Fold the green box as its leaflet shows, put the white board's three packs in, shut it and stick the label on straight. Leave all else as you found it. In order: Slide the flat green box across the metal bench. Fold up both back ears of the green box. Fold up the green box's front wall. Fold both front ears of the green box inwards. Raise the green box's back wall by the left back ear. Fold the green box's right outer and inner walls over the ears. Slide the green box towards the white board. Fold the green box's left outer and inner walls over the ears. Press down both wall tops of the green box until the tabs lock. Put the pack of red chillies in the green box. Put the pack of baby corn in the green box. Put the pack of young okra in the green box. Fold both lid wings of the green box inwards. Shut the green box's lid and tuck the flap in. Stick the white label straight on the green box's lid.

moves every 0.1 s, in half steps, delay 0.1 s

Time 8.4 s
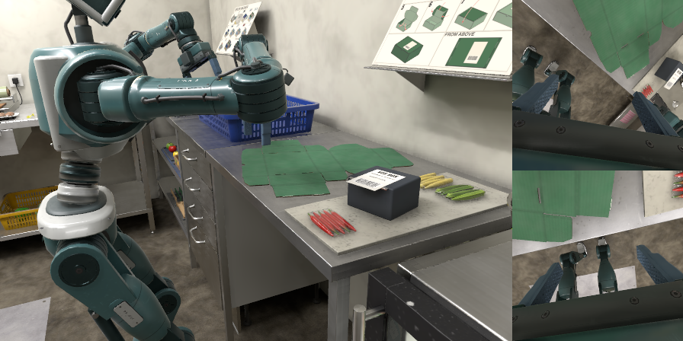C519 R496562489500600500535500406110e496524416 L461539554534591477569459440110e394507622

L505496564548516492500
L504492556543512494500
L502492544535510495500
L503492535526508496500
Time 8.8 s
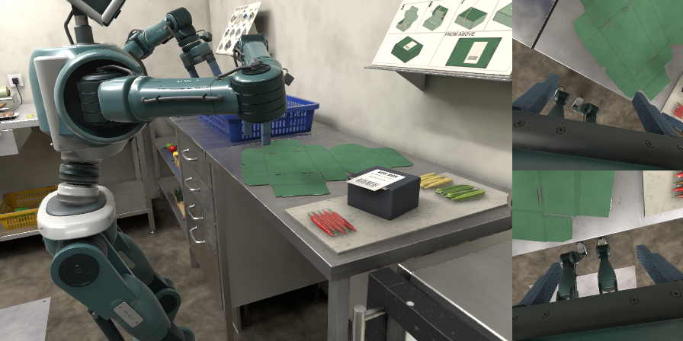C519 R496562489500600500535500406110e496524416 L462538567538592504559479422110e395505622

L502492527519504499500
L501494519513502499500
L501496508
L499498503502500499500
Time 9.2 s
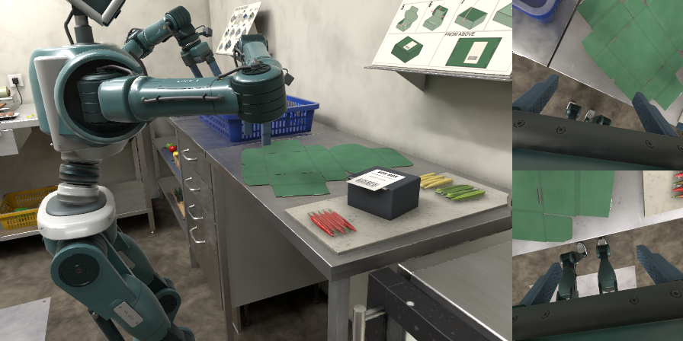C519 R496562489500600500535500406110e496524416 L462536572539591515557489418110e395504621

L500500500
hold
hold
R532514516502500493496 L542528510503504501496
R563528532505500485491 L584554519506506500492
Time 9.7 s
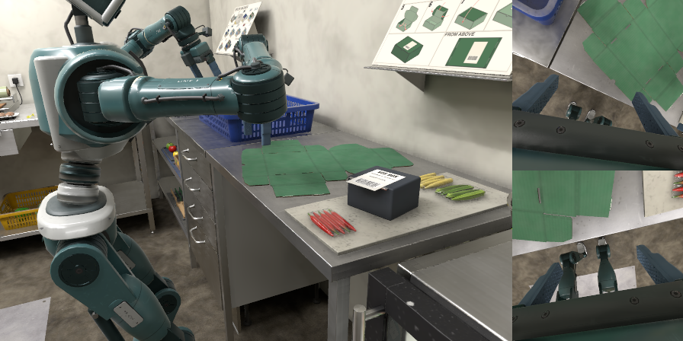C519 R496562489500600500535500406110e496524416 L462536572540591515557489418110e395504621

R581538540506500481500 L606568526506508500500
R579536539506500481496 L606566526506508500496
R576532537507500480500 L604566525508508499500
R576534537507500480496 L604566525507508497496
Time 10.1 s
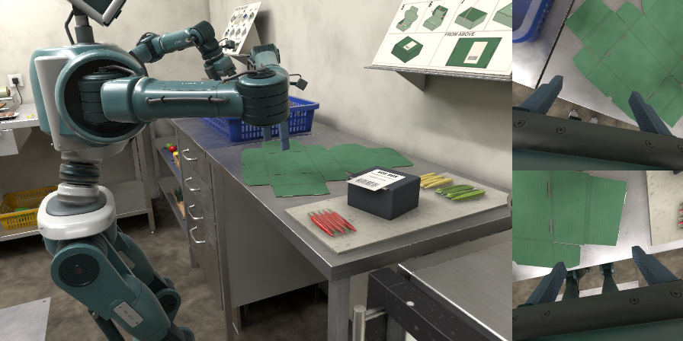C519 R510569496512599503535498406097e498527421 L482548577540590517552493415098e406509620

R578536537507500478500 L605566524507508497500
R579534539505500479496 L605564524507508497496
R576532537506500481500 L604564525507508497500
R577534539507500480496 L604566525507508497495
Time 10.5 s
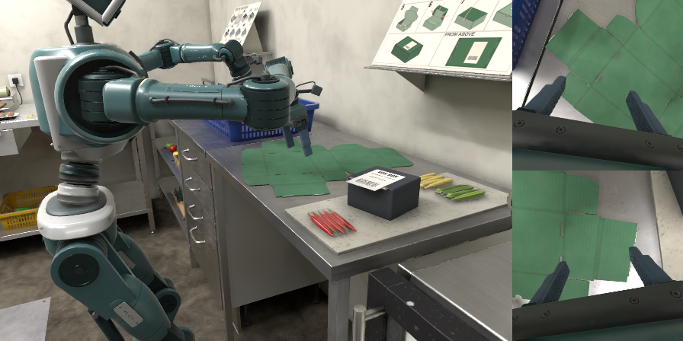C519 R527576504526596507535497406089e499530426 L504562582541589519548497412090e419515615

R577534539507500480500 L604564525506510498500
R576534537507500480496 L605564524506510498496
R574534536506500481500 L605564524507508497500
R568536534506500481500 L600564522507508497500
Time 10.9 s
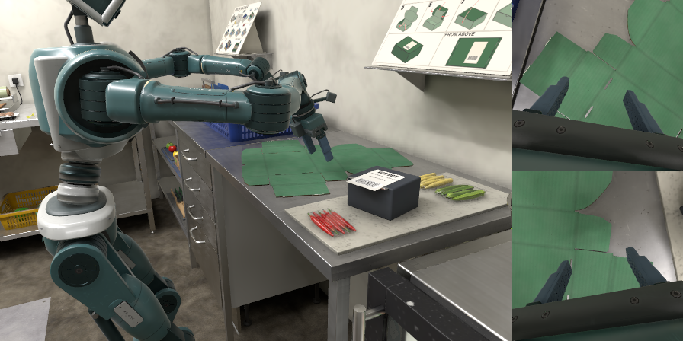C519 R543583512539591511535497406081e500534434 L526576588543588520542500409081e433522606

R545546523504500488500 L575570517506506498500
R521552511503500492500 L547572510504504499500
R508536503 L521548505
R503512501 L507516502
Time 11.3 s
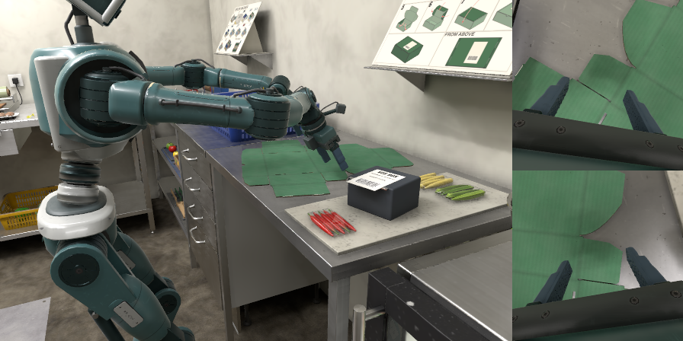C519 R553592517548587514534496406081e499539440 L542591592544587522538504408081e445532593

hold
L500500500
R500504500 L500504500
R502516499 L503518501
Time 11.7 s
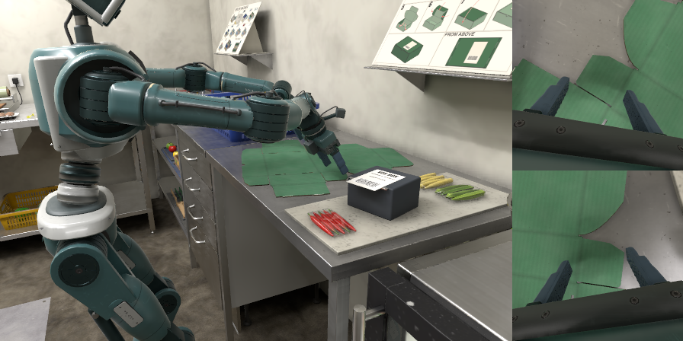C519 R553594517548586514534496406081e499540440 L543593592545587522538504407081e445533592

R504528499 L505532502
R504528499 L504530500
R500516500 L500516500
R498514501499500503500 L494516500499500503500
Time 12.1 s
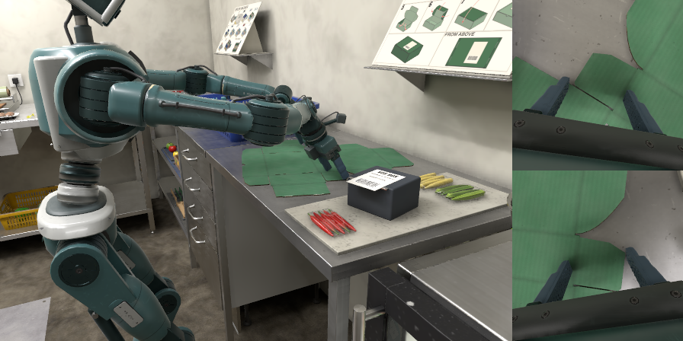C519 R554597517549586514534496406081e499541440 L544596593545586522538504408081e446535591

R494514500497500508500 L485514499498500507500
R487514501492500514500 L466514500497500514500
R482514503491500516500 L451516499497502520500
R475514503490500519500 L442516500496502523500
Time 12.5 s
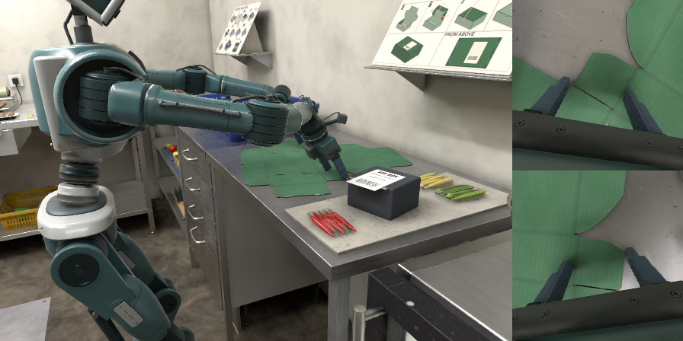C519 R553598517545588514534497406081e499541441 L541597592543588520539502408081e445535593

R474516504490498519500 L441516501496502523500
R472516504489498521500 L441516501496502523500
R472516504489498521500 L440516499494500524500
R472516504488498519500 L438516500494500524500
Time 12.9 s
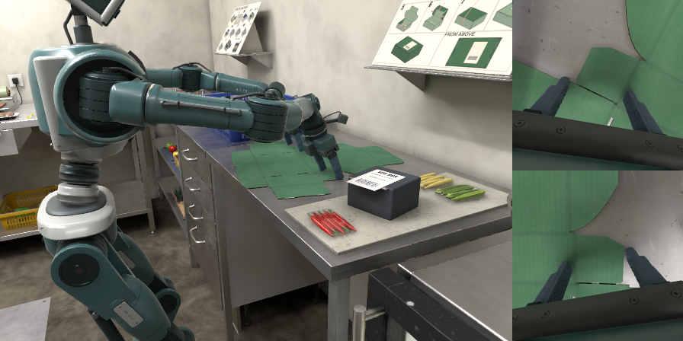C519 R549598517534594510534497406081e499540445 L530597592532593516538503407081e440533598

R470516505488498519500 L437516498496502523500
R470516505489498521500 L437514498496502523500
R468516506491498521500 L439514497497502525500
R468516506490498519500 L439514497496502523500
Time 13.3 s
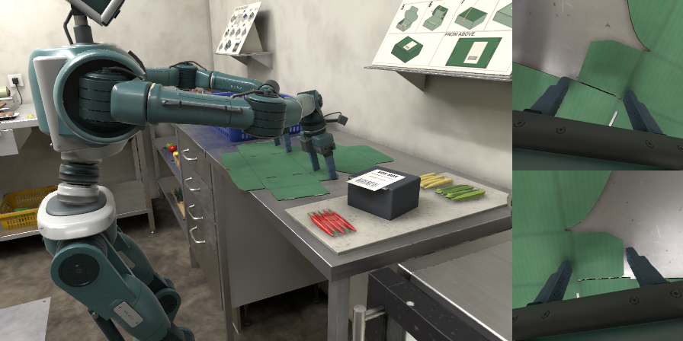C519 R544598519521598505534497406081e499540450 L519597591520597511538502407081e436532603

R471516507490498519500 L441514497495502521500e488494513
R478514504 L459514499497502516500
R488514502494498507500
hold
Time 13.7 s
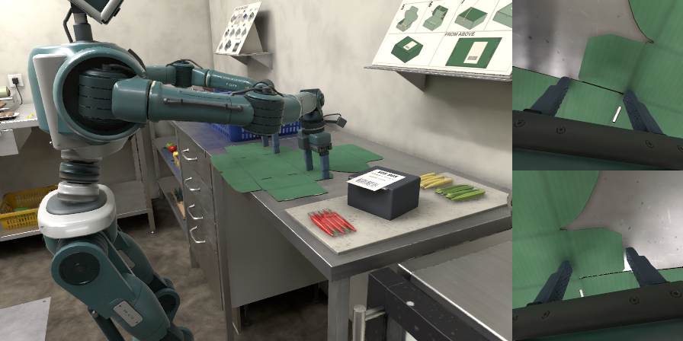C519 R540598520511599501535497406081e498539454 L509598591509599506537502407081e433531606

hold
R496498500 L496498500
R495486498498500501500 L500486500501504504500
R500486494507506506500 L524486506490510502500
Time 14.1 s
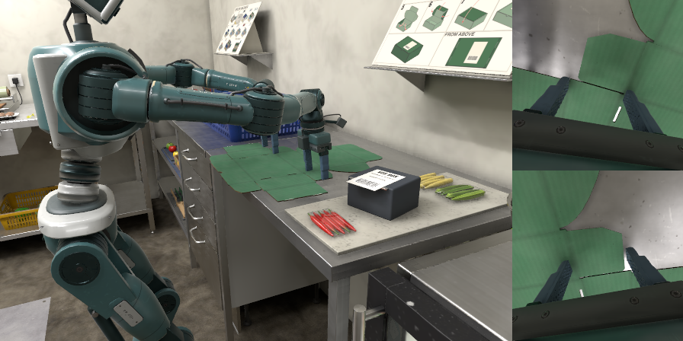C519 R539598520509600500535497406081e498539454 L508598590507600506537503407081e433531606

R501494487518510513500 L544494509478514500500
R502508489515508511500 L534510506483510500500
R499514498 L515516501494504500500
R497514508 L503514497
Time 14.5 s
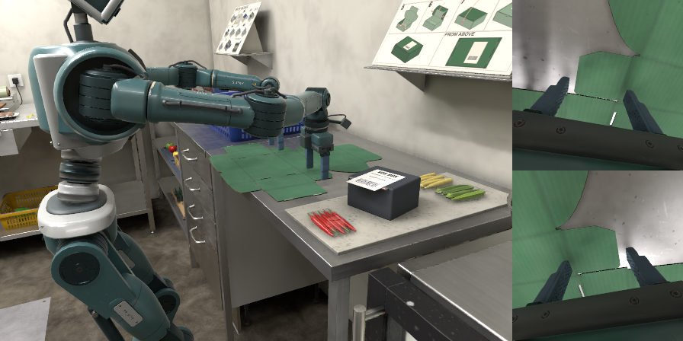C519 R539597518503600508530507405081e499540449 L514597592507600495530493405081e436532603

R498512511 L503510492
R499508515 L508506486
R498508524 L512506481
R497508520 L510506486
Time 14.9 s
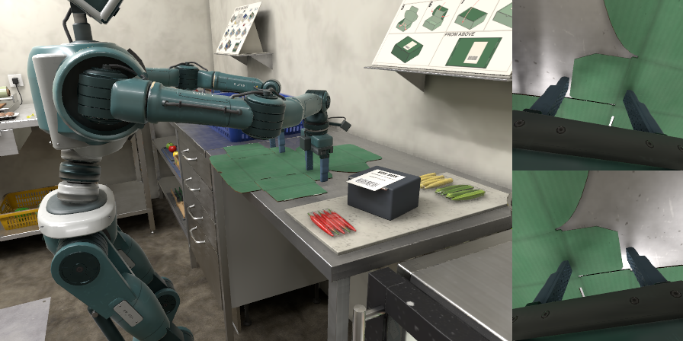C519 R539599519503600507530506405082e498540451 L515598590507600496530494405081e438533601

R497506516504498500497 L505504490497500499497
R497498516 L505496490497502499500
R496488517505498502497 L505486485
R494476519 L506476483
